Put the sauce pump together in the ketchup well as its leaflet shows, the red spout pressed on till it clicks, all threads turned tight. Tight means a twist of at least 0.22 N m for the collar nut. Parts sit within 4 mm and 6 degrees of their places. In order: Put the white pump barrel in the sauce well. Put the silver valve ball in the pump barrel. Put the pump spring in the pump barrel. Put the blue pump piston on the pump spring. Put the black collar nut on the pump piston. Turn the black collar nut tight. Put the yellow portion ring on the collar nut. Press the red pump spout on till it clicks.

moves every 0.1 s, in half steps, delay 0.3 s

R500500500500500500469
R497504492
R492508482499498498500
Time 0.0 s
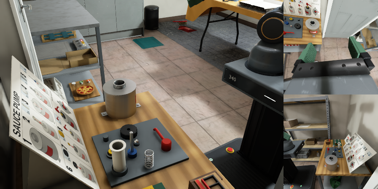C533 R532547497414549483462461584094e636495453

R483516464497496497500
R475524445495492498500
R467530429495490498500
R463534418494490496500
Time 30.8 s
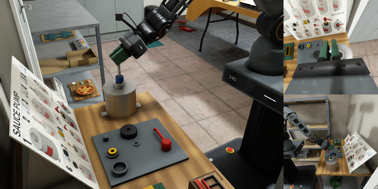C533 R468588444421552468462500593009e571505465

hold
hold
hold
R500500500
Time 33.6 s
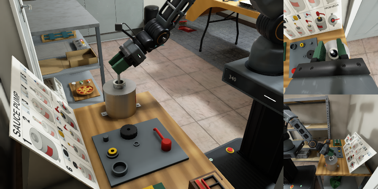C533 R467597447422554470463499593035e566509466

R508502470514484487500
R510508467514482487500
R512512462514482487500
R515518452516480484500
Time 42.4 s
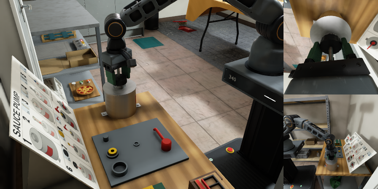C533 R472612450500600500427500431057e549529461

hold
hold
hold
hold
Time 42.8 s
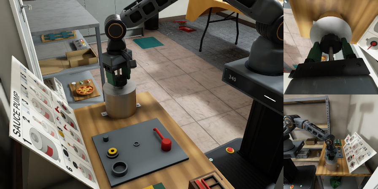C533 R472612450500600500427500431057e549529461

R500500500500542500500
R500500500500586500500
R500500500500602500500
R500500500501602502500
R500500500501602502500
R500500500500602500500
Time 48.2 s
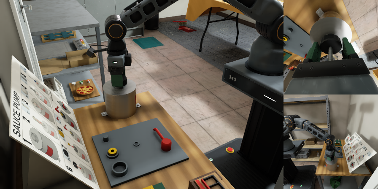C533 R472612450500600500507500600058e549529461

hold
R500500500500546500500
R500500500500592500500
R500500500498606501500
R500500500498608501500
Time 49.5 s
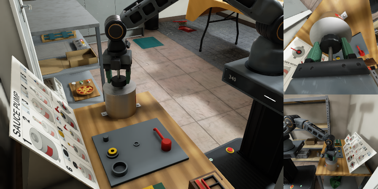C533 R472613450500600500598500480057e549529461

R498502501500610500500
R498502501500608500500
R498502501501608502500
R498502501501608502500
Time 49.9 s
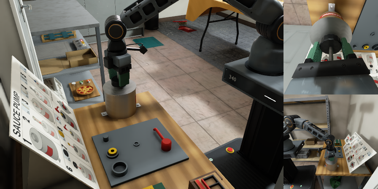C533 R472613450500600500551500414057e549529461

R498502501500610500500
R498502501500610500500
R498502501500608500500
R498502501500608500500
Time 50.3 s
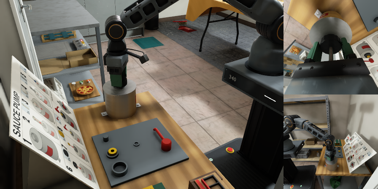C533 R472613450500600500470500405057e549529461

R498502501500608500500
R498502501500608500500
R498502501500610500500
R498502501500610500500
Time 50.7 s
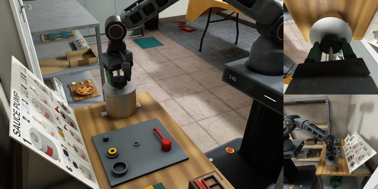C533 R472613450500600500409500458057e549529461

R498502501500610500500
R500502500501608502500
R500502500501608502500
R500502500498602501510
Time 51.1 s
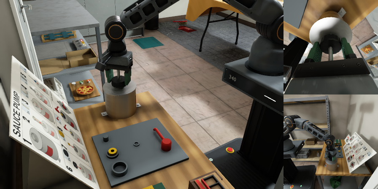C533 R472613450500600500408500539057e549529461

R500502500500564500500
hold
R500500500500502500500
hold
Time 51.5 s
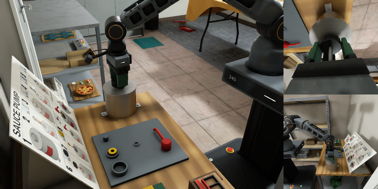C533 R472613450500600500461500592057e549529461

hold
R500500500500492500500
R500500500500454500500
R500500500500412500500
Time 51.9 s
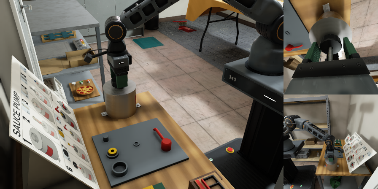C533 R472613450500600500464500593067e549529461

R500500500500394500500
R500500500500390500500
R500500500500392500500
R500500500500392500500
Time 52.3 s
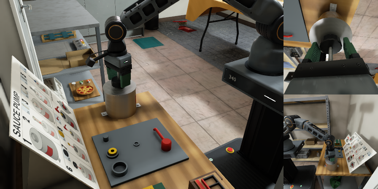C533 R472613450500600500427500568067e549529461

R500500500500390500500
R500498500500390500500
R501498502500392500500
R501500502500392500500
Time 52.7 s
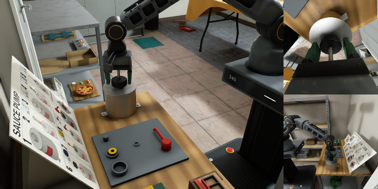C533 R472613450500600500400500492067e549529461

R498500501500392500500
R500500500502392499500
R500500500502390499500
R500500500500392500500
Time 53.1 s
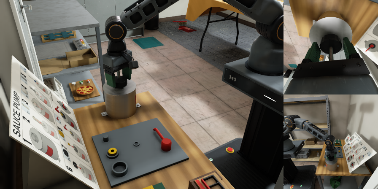C533 R472613450500600500439500421067e549529461

R500500500500392500500
R500500500500390500500
R500500500500390500500
R500500500500392500500
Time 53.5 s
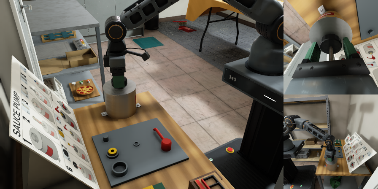C533 R472613450500600500518500402067e549529461

R500500500500392500500
R500498500502392499500
R500500500502392499500
R500500500500392500500
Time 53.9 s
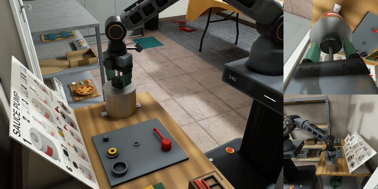C533 R472613450500600500585500448067e549529461

R500500500500392500500
R500500500500392500500
R500500500500390500500
R500500500500390500500
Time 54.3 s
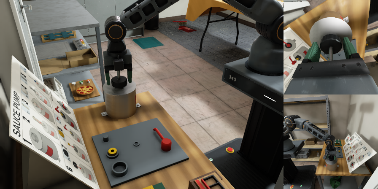C533 R472613450500600500596500528067e549529461

R500498500500392500500
R500498500500400500500
R500500500500438500500
R500500500500478500500
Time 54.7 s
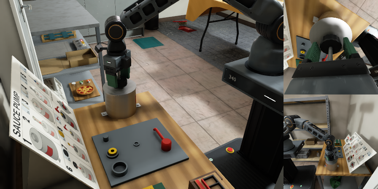C533 R472613450500600500544500590067e549529461

hold
R500500500500500500480
hold
hold
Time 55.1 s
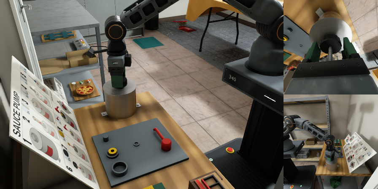C533 R472613450500600500506500600067e549529461

hold
hold
hold
hold
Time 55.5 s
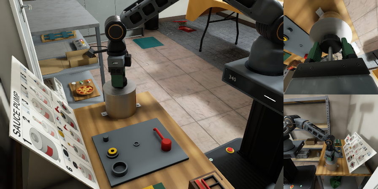C533 R472613450500600500506500600058e549529461

hold
R500500500500544500500
R500500500500588500500
R500500500500602500500
R500500500500600500500
R500500500501602502500
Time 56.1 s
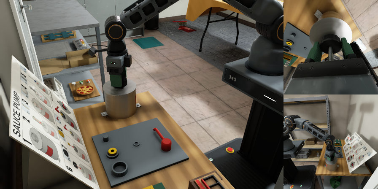C533 R472613450500600500529500596057e549529461

R500500500501602502500
R500500500498602501500
R500500500498602501500
R500500500498602501500
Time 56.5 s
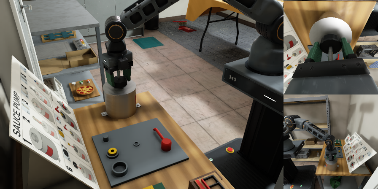C533 R472613450500600501588500548057e549529461

R500500500501602502500
R500500500501602502500
R498500501501600502500
R498500501501602502500
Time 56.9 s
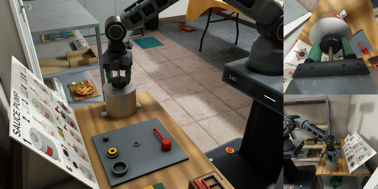C533 R472613450500600500596500471057e549529461

R498500501501602502500
R498500501501602502500
R498500501501602502500
R498500501501602502500
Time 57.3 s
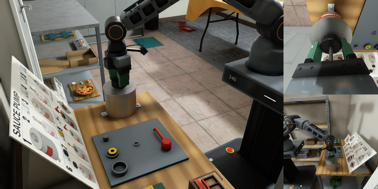C533 R472613450501600500548500412057e549529461

R498500501501602502500
R498500501501602502500
R498500501500600500500
R498500501500600500500
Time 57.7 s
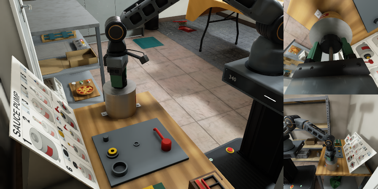C533 R472614450500600500472500404057e549529461

R498500501501602502500
R498500501500602500500
R498500501500602500500
R498500501501602502500
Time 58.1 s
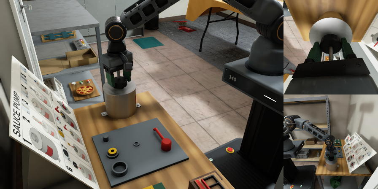C533 R472614450500600500413500451057e549529461

R498500501500600500500
R498500501500602500500
R501500502500602500500
R501500502501602502500
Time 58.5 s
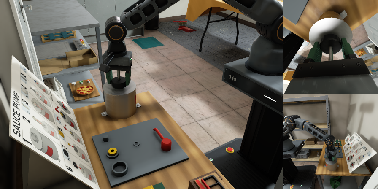C533 R472614450500600500404500527057e549529461

R500498500500594500510
R500498500500558500500
R500498500501520502500
hold
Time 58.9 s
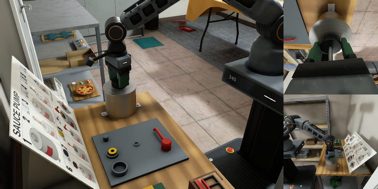C533 R472614450500600500449500586057e549529461

R500500500500492500500
R500500500500454500500
R500500500500412500500
R500500500500394500500
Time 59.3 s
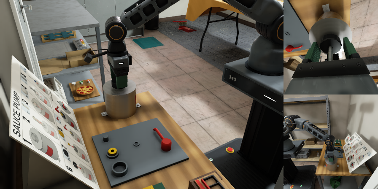C533 R472614450500600500464500593067e549529461

R500500500500392500500
R500500500502392499500
R500500500502392499500
R500500500500390500500
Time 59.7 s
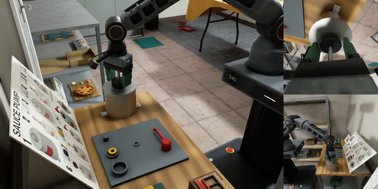C533 R472614450499600500415500553067e549529461

R501500502500390500500
R501498502500392500500
R500498500502392499500
R500500500502392499500
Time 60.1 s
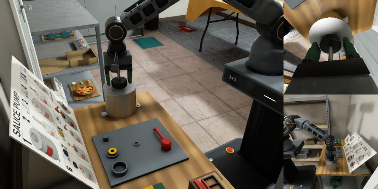C533 R472614450499600500404500472067e549529461

R499500498500390500500
R500500500500390500500
R500498500502390499500
R500498500502392499500
